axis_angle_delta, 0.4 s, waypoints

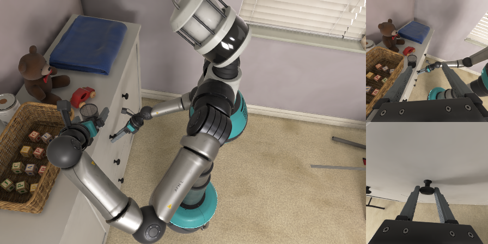R 445 -44 92, 63 40 -66, 11 -89 -43, 38. L 369 185 584, 22 -82 -52, -86 -41 29, 80. Camera 58 597 1199, 5 -61 -79, -97 -22 10

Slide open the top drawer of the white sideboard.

right position: -16.1 -2.1 0.2; rotation: 0.99 0.13 -0.10 0.4; gripper: 2.8
left position: -0.3 0.0 0.1; rotation: 0.12 -0.99 0.01 0.1
